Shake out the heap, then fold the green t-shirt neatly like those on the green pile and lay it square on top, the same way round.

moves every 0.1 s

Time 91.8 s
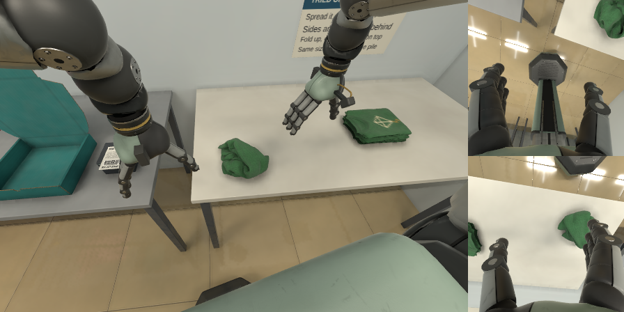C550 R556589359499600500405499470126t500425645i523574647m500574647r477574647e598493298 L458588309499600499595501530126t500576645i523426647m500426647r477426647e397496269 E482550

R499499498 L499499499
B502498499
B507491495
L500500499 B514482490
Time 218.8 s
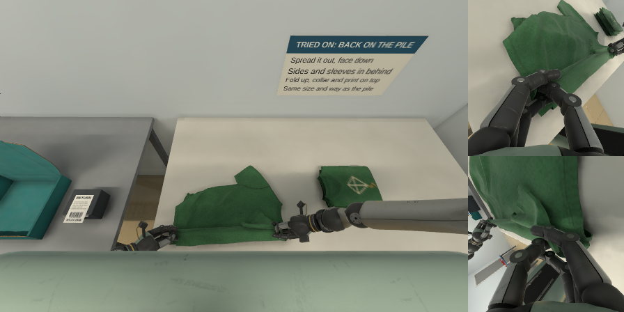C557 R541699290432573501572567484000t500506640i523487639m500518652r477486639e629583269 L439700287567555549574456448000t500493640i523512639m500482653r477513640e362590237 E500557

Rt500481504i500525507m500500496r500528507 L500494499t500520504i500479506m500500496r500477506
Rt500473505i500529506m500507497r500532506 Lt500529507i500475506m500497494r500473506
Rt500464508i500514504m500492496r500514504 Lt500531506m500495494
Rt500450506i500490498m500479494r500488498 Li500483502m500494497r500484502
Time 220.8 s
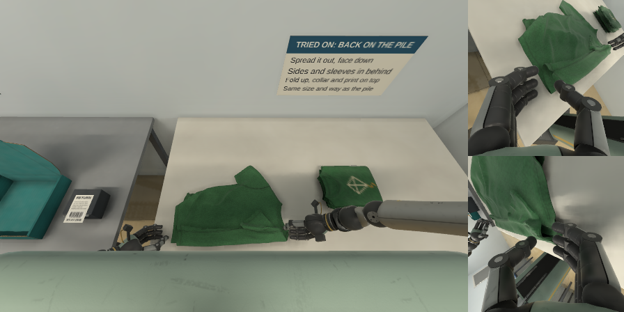C557 R555697290434575501574566484022t500477644i523516646m500517645r477516646e633576264 L427697284568556547573459445026t500523645i523479647m500479647r477479647e359582236 E500557

R507482506501499494500t500500501i500501501m500501501r500501501 L490482507503512507500
R506477511502499493500t500496503i500508502m500507502r500508502e507481498 L492477508503513508500
R505474513502499493500e506481499 L493473510503514508500
R503476513501499493500i500503500r500503500 L495474510503514508500
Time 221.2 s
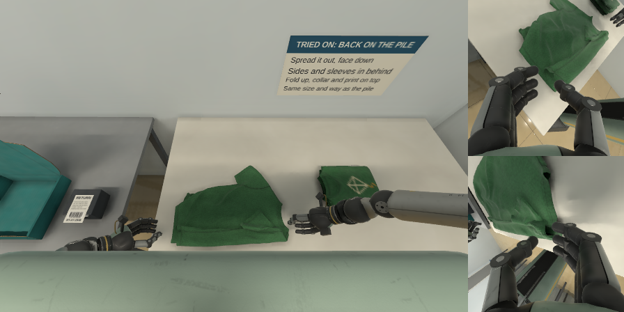C557 R559687294441581502580559487024t500477645i523519647m500519646r477519647e637568262 L424688287569562537565469430026t500523645i523479647m500479647r477479647e355570240 E500557

R501479514501499493500 L497478511503514508500
R500485514501499494500 L499485510503514507500
R500489514501499495500 L500488511503514507500
R499493514501499495500 L500491510503514508500
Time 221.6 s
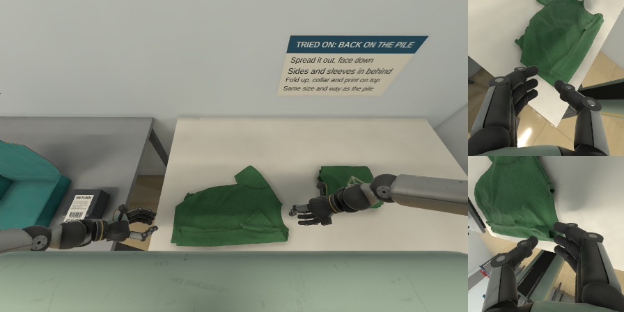C557 R559681301449586502585551488025t500477645i523521647m500520647r477521647e637565264 L423681292568568526551480417026t500523645i523479647m500479647r477479647e353562242 E500557

R498494513501499495500 L501493509503514508500
R497493514501499495500 L501494509503514508500
R497494514501499495500 L502493510503513508500
R496494514501499495500 L502493509503513508500
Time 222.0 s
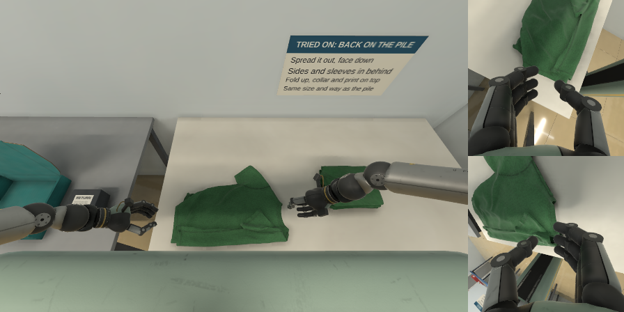C557 R558678307455589503589545490025t500477645i523521647m500520647r477521647e635565268 L423678296564575516535490407026t500523645i523479647m500479647r477479647e353562244 E500557

R496494515501499494500 L502494510503514508500
R495495514501499494500 L503494510503514508500
R495495515501499495500 L503494510503514508500
R494495515501499495500 L503495509503514508500
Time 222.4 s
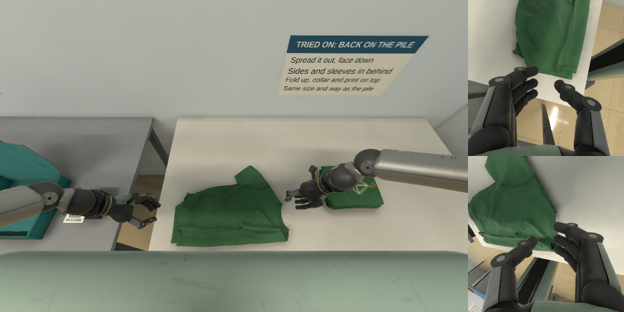C557 R556676313463593503592537492025t500477645i523521647m500520647r477521647e632565275 L424676300557582507515497401026t500523645i523479647m500479647r477479647e354564247 E500557

R493495516502499495500 L503495510504514508500
R493496516502500495500 L505495509503514508500
R492496516501500494500e485497523 L505495509503513508500e505510516
R491496517501499494500 L506495510503513509500e506510518
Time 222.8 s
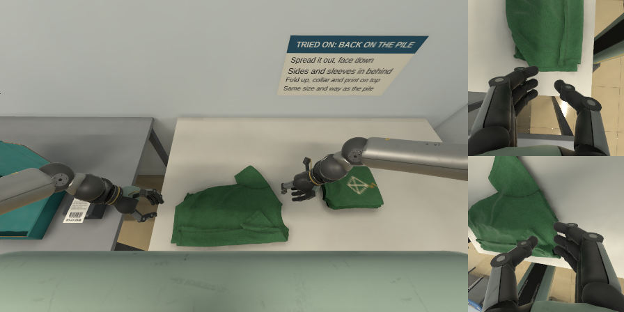C557 R553674321470595505595530493025t500477645i523521647m500520647r477521647e627564283 L425674305548588500494504400026t500523645i523479647m500479647r477479647e356568252 E500557

R490496517501499495500 L505496510503514509500e507512518
R489496517501499495500 L507496510503514508500e508513519
R489496518501499495500 L507496509503514508500e508511519
R488497518501499495500 L508496509503514508500
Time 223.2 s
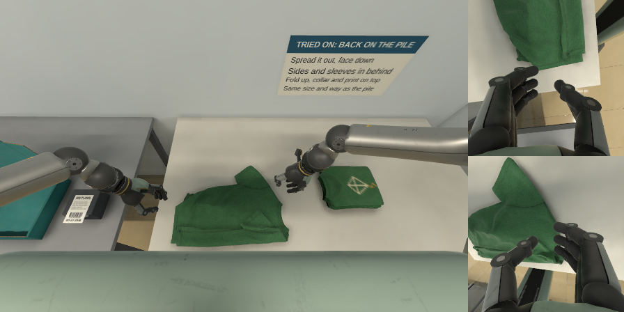C557 R549673329477597506597523495025t500477645i523521647m500520647r477521647e620564292 L428673309537593496473507404026t500523645i523479647m500479647r477479647e359573259 E500557

R487497519501500494500 L509497510504514508500
R487498518501500494500 L509497510504513508500
R486498518502499495500 L509497509503513508500
R484497519502499495500 L510497509503514509500
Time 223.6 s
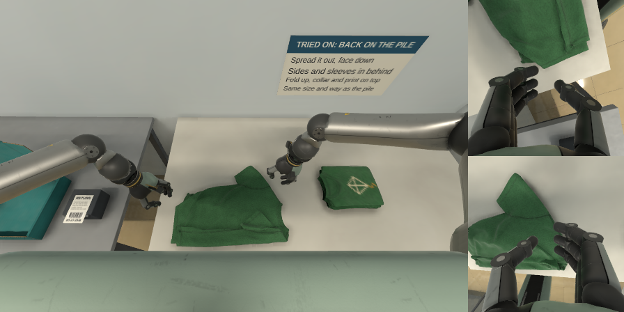C557 R543672337485599507599515496025t500477645i523521647m500520647r477521647e611564301 L431672313525597495453508412026t500523645i523479647m500479647r477479647e364577268 E500557

R484497520501499495500 L511498509503514509500
R483498521501499495500 L513498510503514508500
R482498521501499494500 L513498510503514508500e518503529
R481498521502499494500 L513498510503513508500e518497531
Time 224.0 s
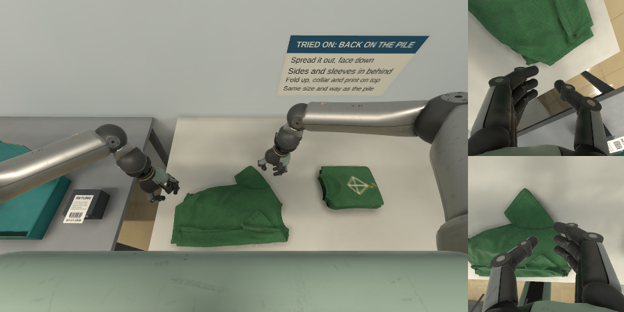C557 R537672345492599508600509497025t500477645i523521647m500520647r477521647e598564310 L435672317514599496437505423026t500523645i523479647m500479647r477479647e370581278 E500557

R480499521502500495500 L514499510504513508500e520496532
R483499518501500496500 L513499508503512508500e519497528
R486499514501499496500 L511498506502510506500e517497523
R492499509 L508499503501506504500e510498514
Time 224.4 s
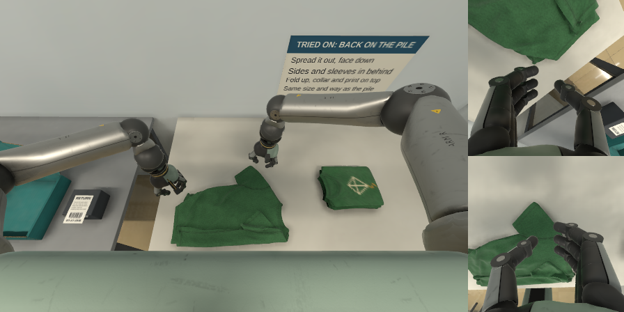C557 R528672355500600509600501498025t500477645i523521647m500520647r477521647e584564315 L441671322501600499422500438026t500523645i523479647m500479647r477479647e378579289 E500557

R497499502
hold
hold
hold
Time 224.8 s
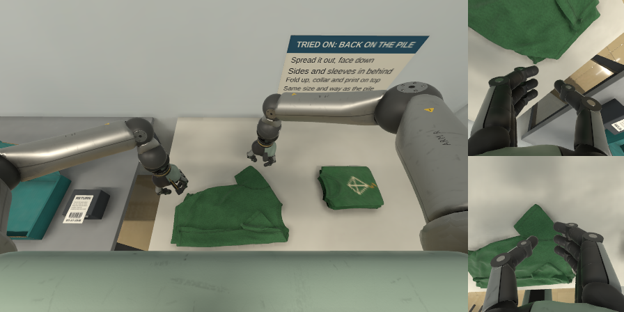C557 R527671356500600510600500499025t500477645i523521647m500520647r477521647e583564316 L441671322499600500421499439026t500523645i523479647m500479647r477479647e379579291 E500557

hold
hold
hold
L502499498
hold
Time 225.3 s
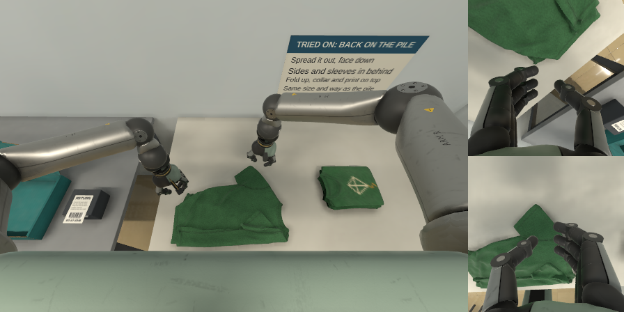C557 R527671356500600510600500499025t500477645i523521647m500520647r477521647e583564316 L442671322500600500421499439026t500523645i523479647m500479647r477479647e379579291 E500557

L501500499
hold
Li500499500r500499500
Lt500507502i500488503m500493502r500488503
Lt500524505i500468505m500476504r500465504
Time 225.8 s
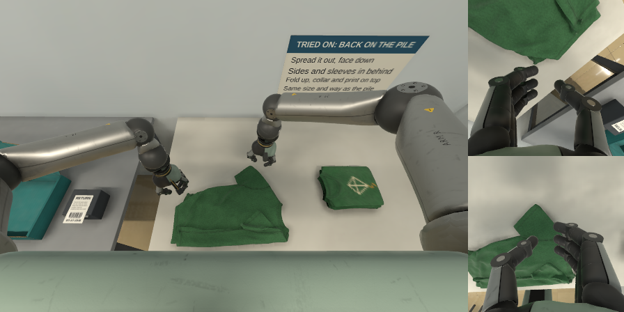C557 R527671356500600510600500499025t500477645i523521647m500520647r477521647e583564316 L442672322500600500421499439028t500524645i523477647m500478647r477477647e380579291 E500557

Lt500538504i500441496m500459503r500439494
Lt500544499i500438486m500457499r500432482
Lt500534496i500455484m500467496r500449479
Lt500520496i500477488
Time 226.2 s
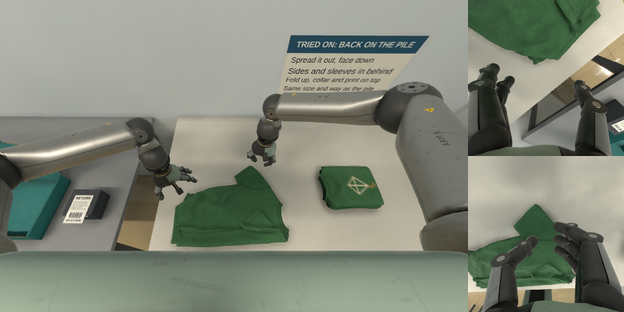C557 R527671356500600510600500499025t500477645i523521647m500520647r477521647e583564316 L442672322500600500421499439112t500564649i523414641m500434649r477408638e379579291 E500557

Lt500512496i500487491r500490492
Li500489491r500496496
Ri500501500m500501500r500501500 Lm500499499
Rt500492503i500512503m500508503r500511503 Lr500497497
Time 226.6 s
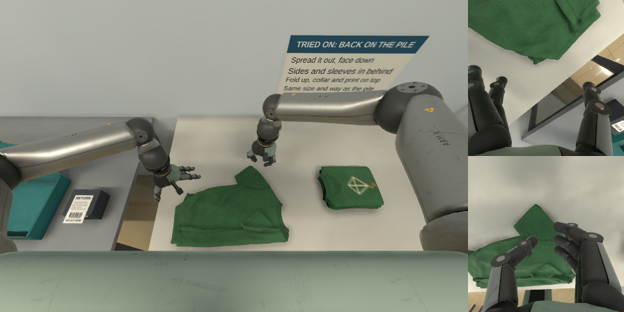C557 R527671356500600510600500499025t500477645i523521647m500521647r477521647e583564316 L442672322500600500421499439126t500574645i523400631m500426647r477400632e379579291 E500557

Rt500475505i500533505m500525504r500533505 Lr500497498
Rt500461503i500559496m500541502r500559496
Rt500456499i500563486m500545498r500563486 Lr500497497
Rt500467496m500533495
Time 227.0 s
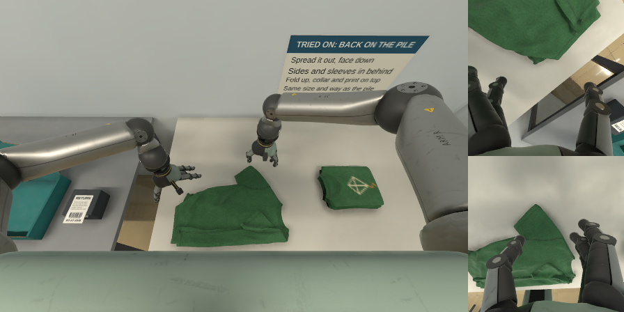C557 R527671356500600510600500499092t500447650i523572647m500556651r477571647e583564316 L442672322500600500421499439126t500575645i523397629m500426646r477398630e379579291 E500557

Rm500518496r500523488 Lr500499499
Rt500487496i500513491r500513491
Ri500511492r500510492
Rt500496499r500508494
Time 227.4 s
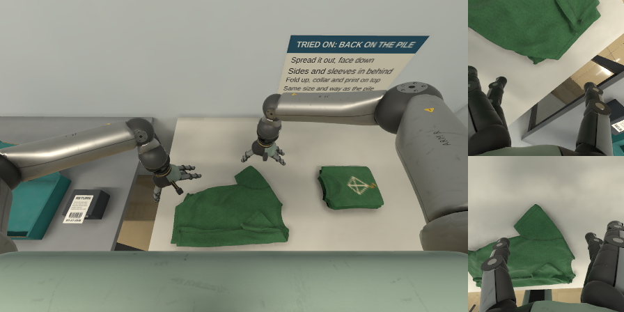C557 R527671356500600510600500499126t500426646i523598633m500574647r477597633e583564316 L442672322500600500421499439126t500576645i523397629m500426646r477397629e379579291 E500557

Rt500500499m500499500r500505496 Lt500499500m500501500
R499501500t500505500m500495500r500503498 L502500500t500495500m500505500
R498503502t500508500m500492500 L503502501t500492500m500508500e502498504
R497506504499500500500t500510500m500490500 L504506502t500490500m500510500e504498506
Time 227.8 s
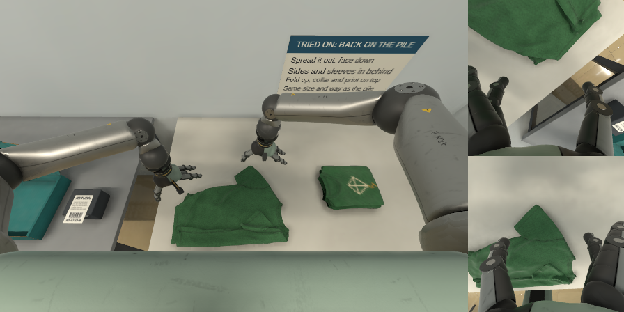C557 R527672357500600510600500499123t500429645i523601631m500569647r477603629e582564316 L442672323500600500421500439123t500571645i523397629m500431647r477397629e380579292 E500557

R496508505t500511500m500489500 L505508503501501500500t500489500m500511500e506498507
R496509506498500500500t500509500m500489500 L506509503t500491500m500511500e506499507
R496509506t500507499m500489499 L506509503500501500500t500492500m500511500e507501507
R496509505499500500500t500506499m500489499 L506509503t500494500m500511500e507502506
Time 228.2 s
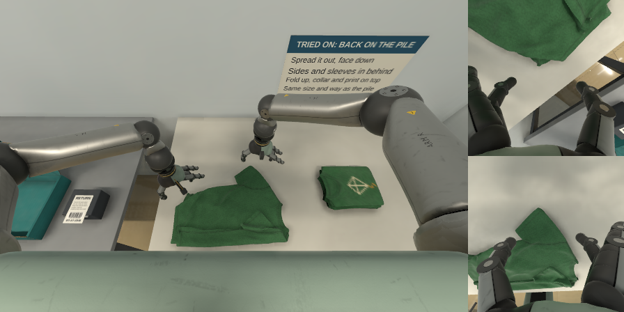C557 R525676359500600507600500499099t500440646i523601631m500556647r477603629e577567317 L444676324500600500420500440099t500560645i523397629m500444647r477397629e383578294 E500557

R495509505499500500500t500506500m500489500 L505509503t500494500m500512500
R496510504499500500500t500507499m500489500 L505509502t500494500m500512500
R497510504499500500500t500508500m500488501 L504510501500501500500t500493499m500512500
R497510504499500500500t500508500m500488500 L504510502t500492499m500512500
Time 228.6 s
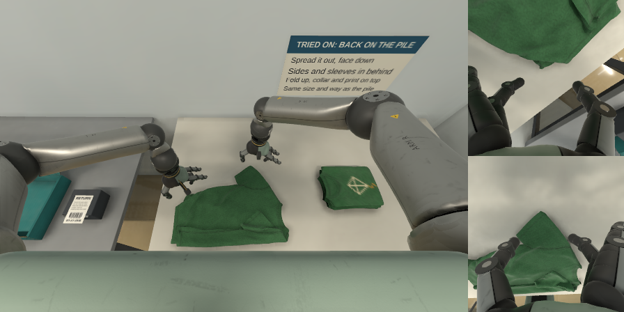C557 R523681361500600505600500499082t500445645i523601631m500545646r477603629e571570317 L446680326500600500420500440082t500555646i523397629m500456647r477397629e385581296 E500557

R497510504499500500500t500509500m500495500 L504510502501501500500t500491500m500512500
R498510502499500500500t500509500m500495500 L504509502t500491500m500510500
R499509502498500500500t500509500m500496500 L503510501t500490500m500505500
R499510502t500509500 L503510500500501499500t500491500m500504500
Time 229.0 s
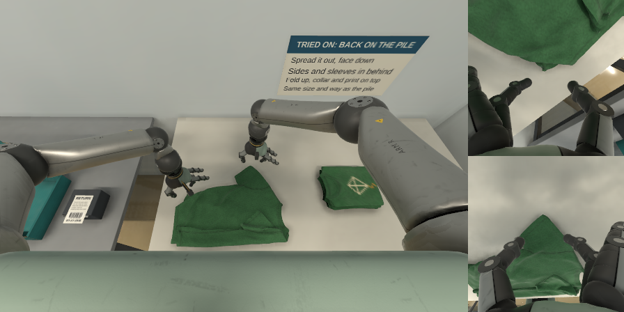C557 R521686364500600502600500499063t500455645i523601631m500536647r477603629e565573317 L448686327500600500419500441058t500545645i523397629m500469647r477397629e388583296 E500557

R499510501499500500500t500509500m500498500 L502510500t500491500
R499510500499500500500t500505499i500501499m500490498r500499501 L502510501t500490500
R500510500499500500500t500500499i500502498m500499500r500499500 L501510500t500498499m500504499
R501511499t500502500m500501500 L501510499t500491498i500503503m500516496r500503503
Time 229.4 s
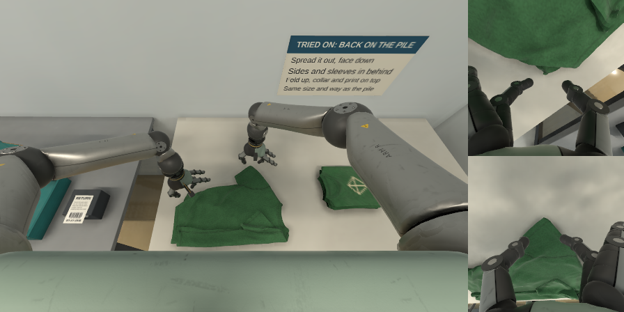C557 R521691364500600500600500499050t500462645i523601631m500530646r477602630e560577316 L448691327501600500418501442047t500536645i523397629m500471647r477397629e389585296 E500557

R501511498r500501499 L500511499t500498500i500500501m500499500r500500501
R501510498r500504496 L500511499t500495501m500496501
R501510499t500502500r500504496 L501511499t500498501i500499499
R501511499 L501511499r500499499
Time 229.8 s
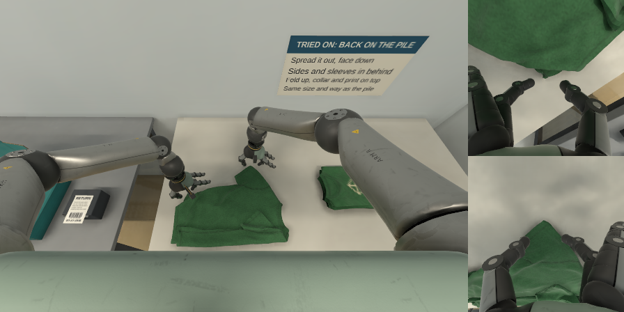C557 R521696365500600500600500499052t500464645i523601631m500534646r477600631e557580315 L448696327501600500419501442042t500532645i523399630m500472647r477399630e390588296 E500557

R501511498r500504497 L501511499i500498498
R500511498 L500511499t500499500
R501511499 L500511499
R501509499r500501499 L500509499
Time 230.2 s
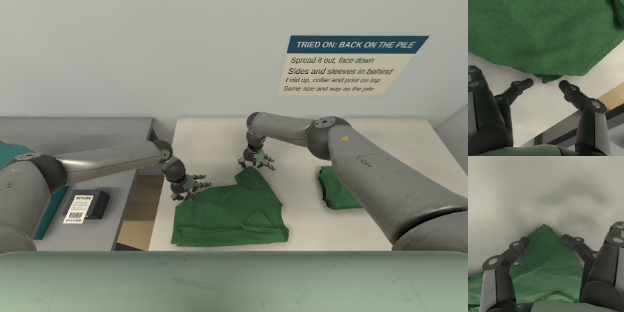C557 R521701364500600500600500499052t500464645i523601631m500534646r477602629e552584313 L448701327501600500418500442042t500531645i523399631m500471647r477399630e392590295 E500557

R501506499 L501506499
R501503498 L501503499
hold
R501499498
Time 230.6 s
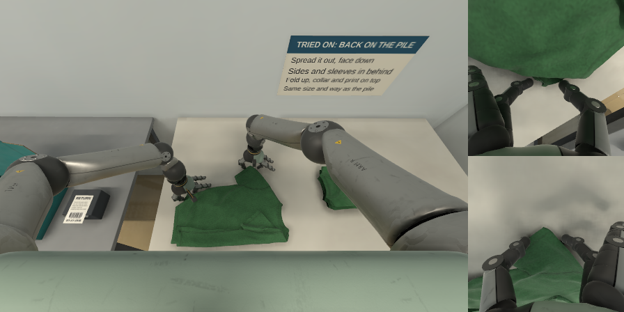C557 R521704365500600500600500499052t500464645i523601631m500534646r477603629e550586312 L448703327501600500418501442042t500531645i523399631m500471647r477399630e393591295 E500557

hold
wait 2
R501498498
R502498497
hold
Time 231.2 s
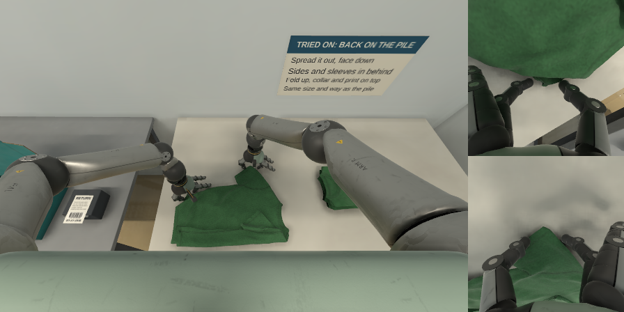C557 R521704364500600500600500499052t500464645i523601631m500534646r477603629e551586312 L448703327501600500419501442042t500531645i523399631m500471647r477399630e393591295 E500557

hold
hold
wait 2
R501500498 L501500499
R501501498
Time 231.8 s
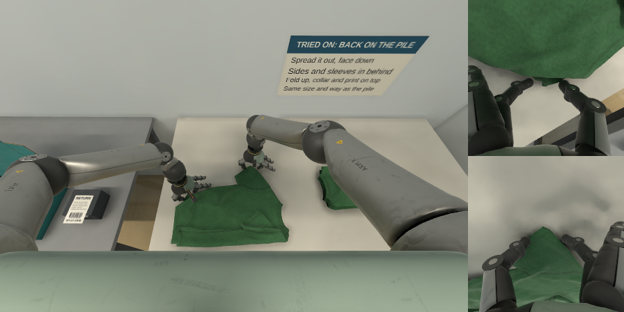C557 R521704364500600500600500499052t500464645i523601631m500534646r477603629e551586312 L448704327501600500419501442042t500531645i523399631m500471647r477399630e393591295 E500557

R501501498 L501501499
hold
R501500498 L500501499
R501500498
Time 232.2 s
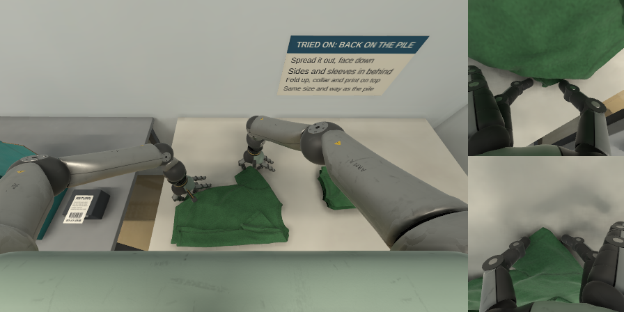C557 R521705364500600500600500499052t500464645i523601631m500534646r477603629e550586312 L448704327501600500419501442042t500531645i523399631m500471647r477399630e393592295 E500557

R501500498 L501500499
hold
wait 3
R501500498 L500500499
R501501498 L500501499
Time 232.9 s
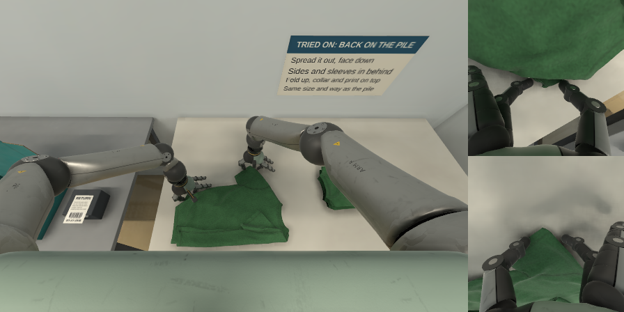C557 R521705364500600500600500499052t500464645i523601631m500534646r477603629e550587312 L448704328501600500419501442042t500531645i523399631m500471647r477399630e393592295 E500557

R501501498
R502501498 L501501499
L501501499
L501501499500501501500
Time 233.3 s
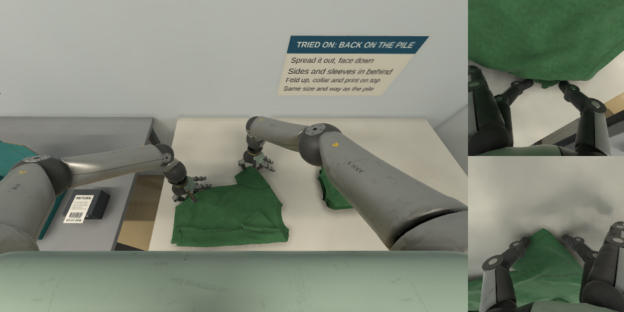C557 R521705365500600500600500499051t500464645i523601631m500534646r477603629e549587312 L448705328501600500419501442042t500531645i523399631m500471647r477399630e394592295 E500557

L501501500
L501501500
Rt500500501 L501501499
L501501499
hold
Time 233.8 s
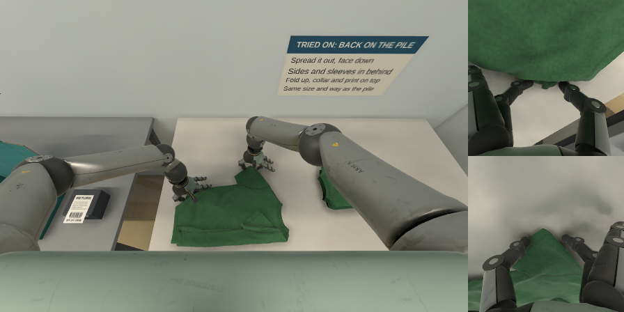C557 R521705365500600501600500499051t500465645i523601631m500534646r477603629e549587312 L448706328500600500418500443042t500531645i523399631m500471647r477399630e394593296 E500557

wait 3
Rt500499500
hold
hold
Rt500503500m500498500 Lt500497500i500498498m500503500
Rt500505500m500495500 Lt500495500m500505500
hold
Rt500505500m500495500 Lt500494500m500505500
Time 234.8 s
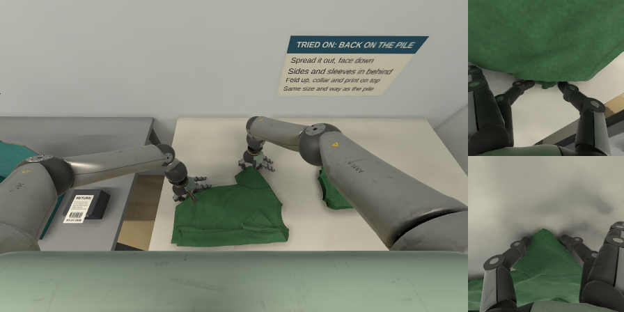C557 R521705365500600501600500499047t500466645i523601631m500531646r477603629e549587312 L448706328500600500418500443037t500529645i523400631m500474647r477399630e394593296 E500557

R502500497t500505500m500495500 L501501499t500494500m500505500
R502501497t500505500m500495500 Lm500505500
Rt500505500m500495500 Lt500494500m500505500
Rt500505500m500495500 Lt500494500m500505500
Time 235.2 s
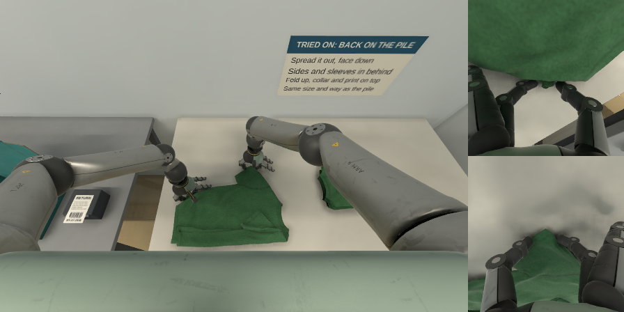C557 R521705365500600501600500499038t500470645i523601631m500526646r477603629e549587312 L448706328500600500418500443028t500525645i523400631m500480647r477399630e394593296 E500557

Rt500505500m500495500 L501500499t500494500m500505500
Rt500505500m500495500 Lt500494500m500505500
Rt500505500m500496500 Lt500494500m500505500
Rt500505500m500496500 Lt500494500m500505500
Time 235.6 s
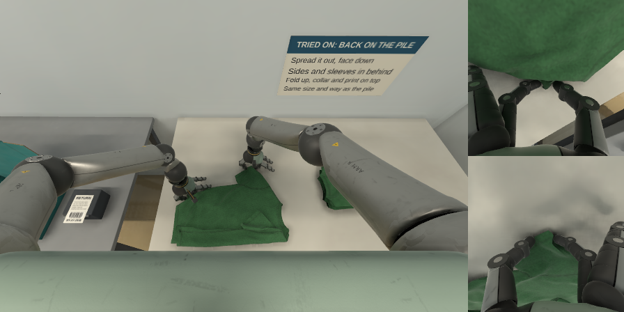C557 R521705365500600501600500499029t500473645i523601631m500520646r477603629e549587312 L448706328500600500418500443017t500520645i523400631m500485647r477399630e394593296 E500557

Rt500505500m500496500 L502501500t500494500m500505500
Rt500505500m500496500 Lt500494500m500505500
R503501497t500505500m500495500 Lt500494500m500505500
Rt500505500m500495500 L501501499t500494500m500505500
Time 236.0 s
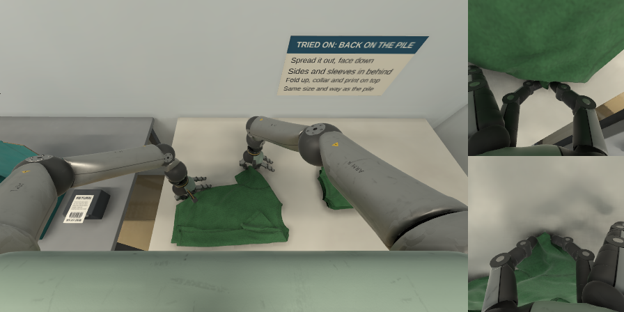C557 R521705365500600501600500499023t500476645i523601631m500516646r477603629e549587312 L448706328500600500418500443008t500516646i523400631m500490647r477399630e394593296 E500557

Rt500506500m500495500 Lt500494500m500505500
Rm500495500 L501500499t500494500m500506500
Rt500506500m500495500 Lt500493499m500506499
Rt500506500m500495500 Lt500493499m500507499
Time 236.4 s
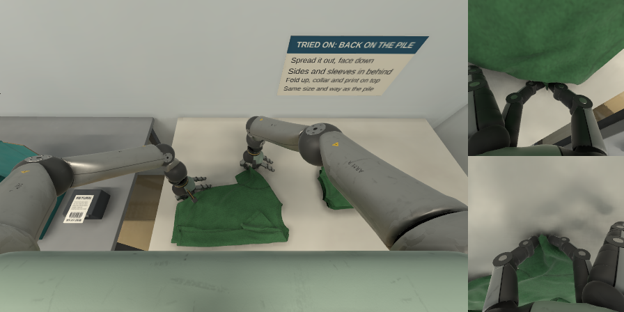C557 R521705365500600501600500499013t500480645i523601631m500511647r477603629e549587312 L448706328500600500418500443001t500512646i523400631m500493648r477399630e394592296 E500557

Rt500506500m500495500 Lt500496498m500504498
Rt500506500m500495500 Lt500488494i500499499m500518491r500500499
Rt500506500m500495500 Lt500477488i500502501m500533480r500503502
R503501497t500506500m500495500 Lt500468481i500505504m500543467r500506505
